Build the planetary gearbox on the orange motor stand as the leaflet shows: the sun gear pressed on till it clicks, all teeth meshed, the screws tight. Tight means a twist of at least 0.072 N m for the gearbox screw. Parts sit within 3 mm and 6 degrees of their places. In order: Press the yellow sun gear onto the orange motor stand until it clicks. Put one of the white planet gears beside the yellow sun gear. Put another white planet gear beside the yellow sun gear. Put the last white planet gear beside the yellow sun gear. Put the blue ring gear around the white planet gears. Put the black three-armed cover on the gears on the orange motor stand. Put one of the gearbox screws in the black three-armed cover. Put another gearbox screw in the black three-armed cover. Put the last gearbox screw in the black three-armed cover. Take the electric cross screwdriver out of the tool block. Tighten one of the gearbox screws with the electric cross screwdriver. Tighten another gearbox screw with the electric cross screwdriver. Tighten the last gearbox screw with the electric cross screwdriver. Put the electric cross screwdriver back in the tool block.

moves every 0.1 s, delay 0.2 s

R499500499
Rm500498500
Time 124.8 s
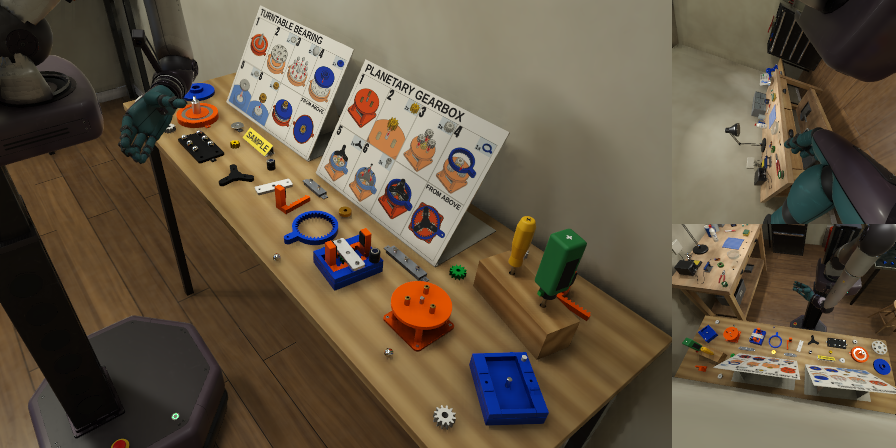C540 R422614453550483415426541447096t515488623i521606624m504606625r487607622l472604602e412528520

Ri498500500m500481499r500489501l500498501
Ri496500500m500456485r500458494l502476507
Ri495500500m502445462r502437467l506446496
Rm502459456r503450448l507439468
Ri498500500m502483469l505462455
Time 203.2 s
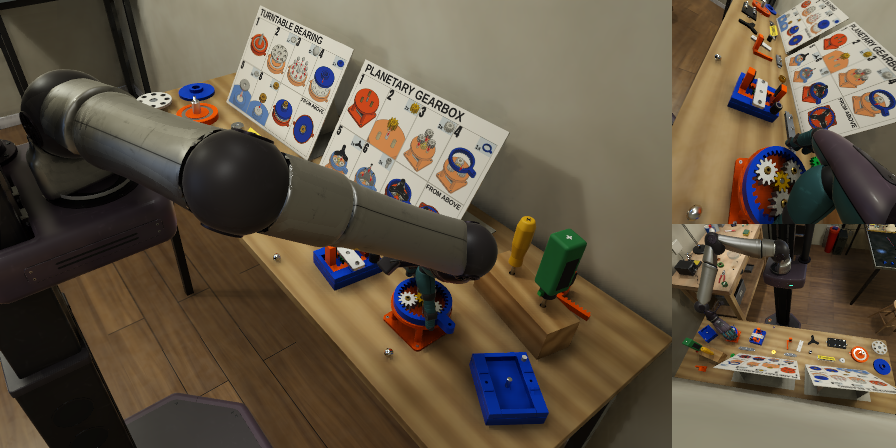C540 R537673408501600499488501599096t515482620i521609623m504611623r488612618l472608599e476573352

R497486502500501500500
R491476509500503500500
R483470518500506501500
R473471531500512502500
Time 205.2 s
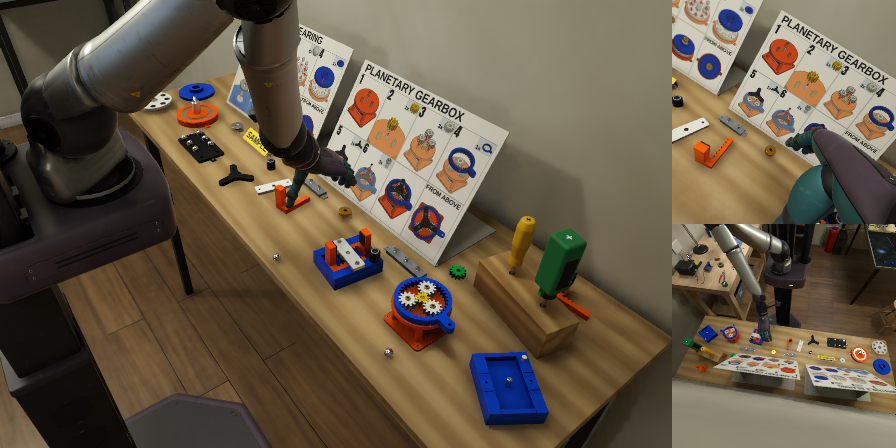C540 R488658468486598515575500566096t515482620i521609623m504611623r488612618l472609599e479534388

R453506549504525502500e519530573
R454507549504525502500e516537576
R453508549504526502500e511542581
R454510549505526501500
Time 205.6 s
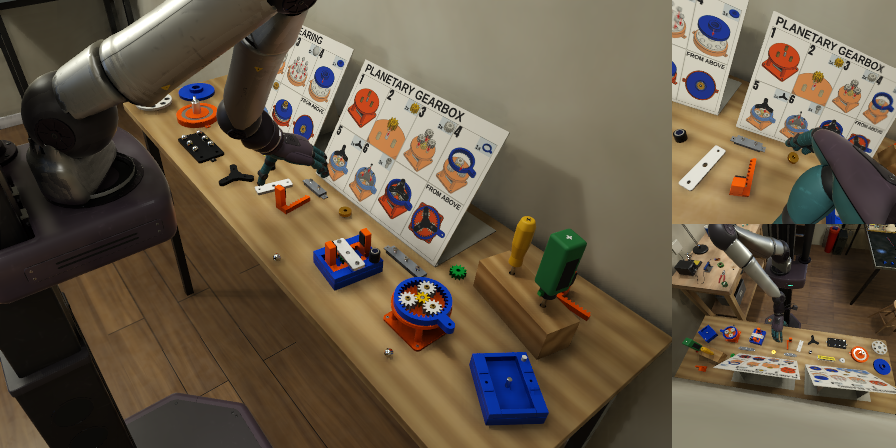C540 R474660484489597524591500542096t515482620i521609623m504611623r488612618l472609599e485540410

R453513548505526501500
R453515548505525500500
R454518547505525500500e480554580
R455522546505525500500
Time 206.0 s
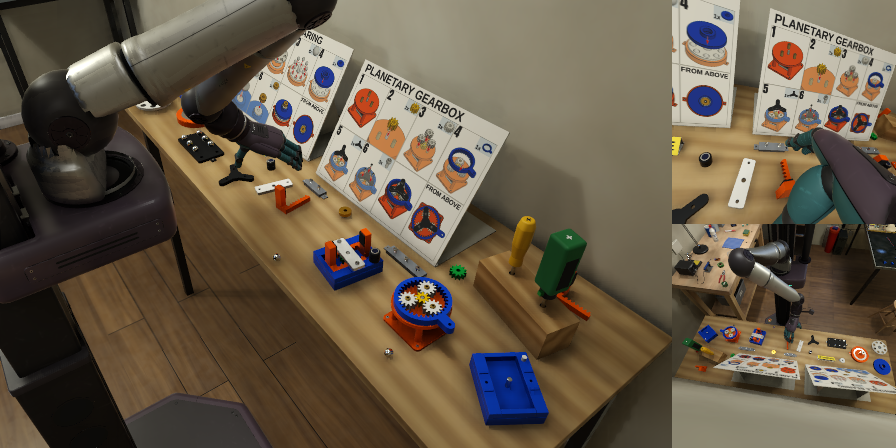C540 R461663500495595531599501515096t515482620i521609623m504611623r488612618l472609599e488553435

R457527543505524500500
R464531537504521499500
R471533529503516499500
R481531518502511499500
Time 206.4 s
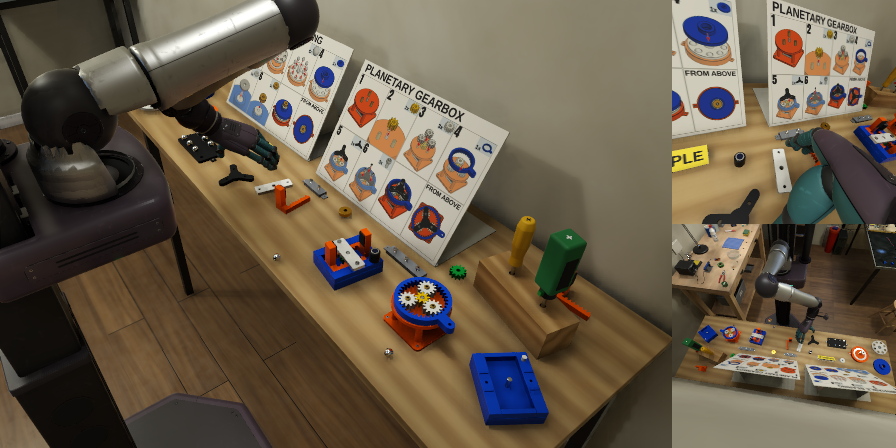C540 R447670516504593536599500488096t515482620i521609623m504611623r488612618l472609599e481570460

R489525509
R495516503501503500500
hold
R499503500501501500500
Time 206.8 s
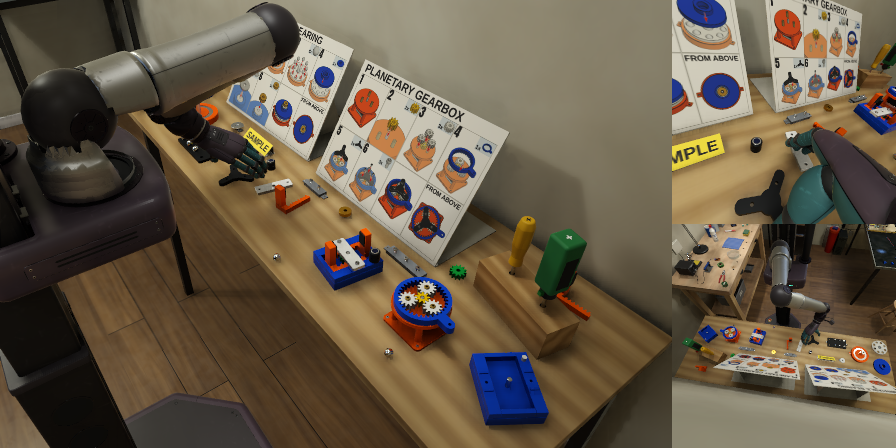C540 R442679522509592537597500476096t515482620i521609623m504611623r488612618l472609599e472582472

hold
hold
hold
hold
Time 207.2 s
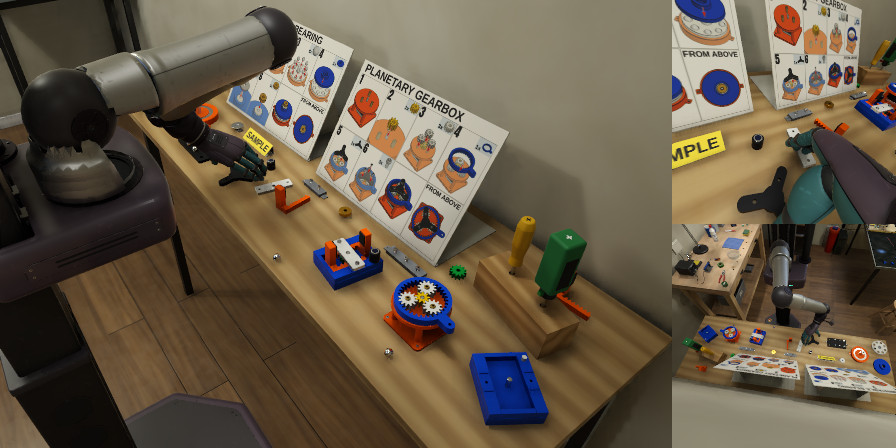C540 R441681522510592538597500475096t515482620i521609623m504611623r488612618l472609599e471584473

hold
R500499498
R501499497
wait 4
Rt500501500m500499500l500500501
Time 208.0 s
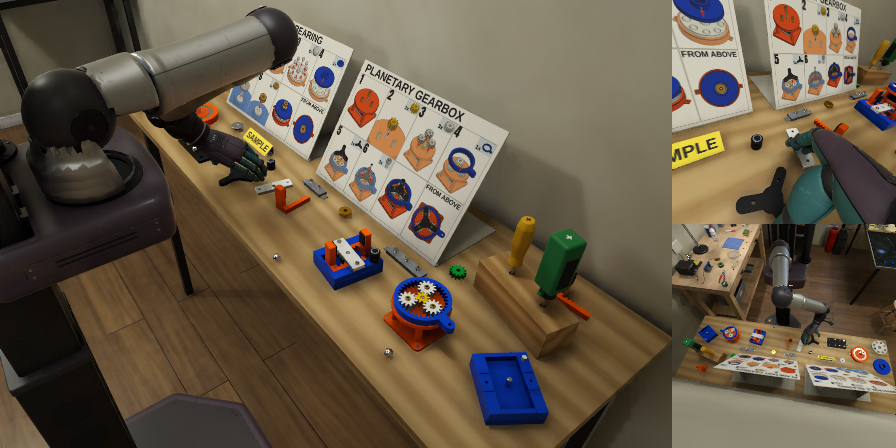C540 R442681522510592538597500475096t515482620i521609623m504611623r488612618l472609599e471584473

Rt500502501i499502499m499483500r500491502l500498501
Rt500503502i497500500m500453489r500464500l501479509
Rt500505503i495498501m501440466r501436477l505446501
Rt500504502i496498500m502454454r502441453l507435473
Rm502480465r502469453l505456454
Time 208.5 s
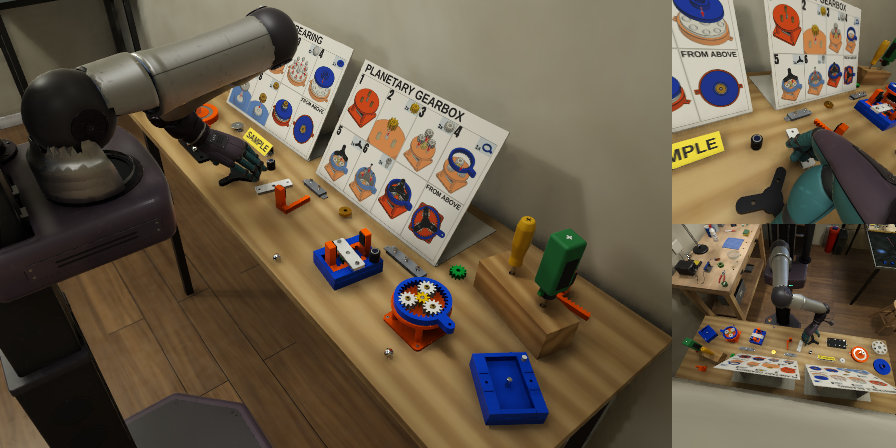C540 R442681522510592538597500475093t515484621i518608623m504576618r488587620l473595605e471584473

Rm501495484r501492474l502484463
Rm501499495l500499483
Rr500500498
Rm500500499r501500498l501500498
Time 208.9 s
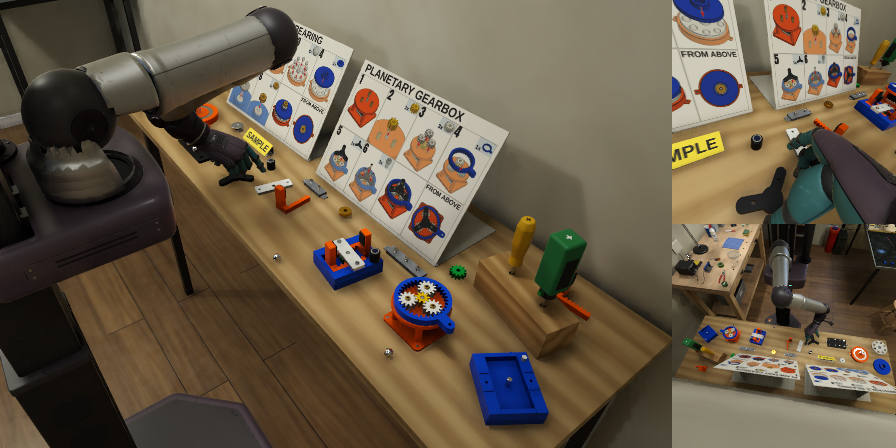C540 R442681522510592538597500475072t515488623i515606623m506544576r490540571l478538563e471584473

Rl501501499
Rr500500498
Rr500500498
Rr500500498
Rt500504501i500492502
R499503499t500505501
R499507499t500507502i500487503m500500499r500500498l500500499
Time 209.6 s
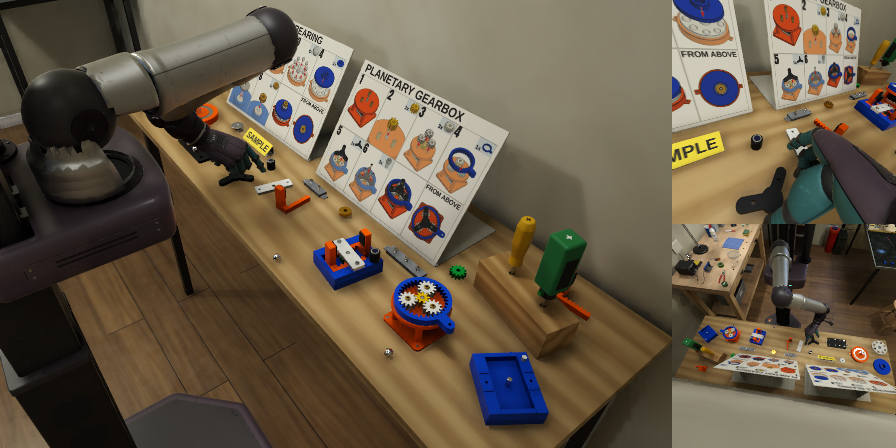C540 R442681522510592538597500475072t515488623i515606623m506544575r490540567l479539560e471584473

R499511499500499500500t500507500i500496500m500500499r500500499l500500499
R499513499t500503501i500498501
R500513499t500506501i500496501m500500499r500500499l500500499
R500512499t500499500i500499500m500500501r500500501l500500501e498513501
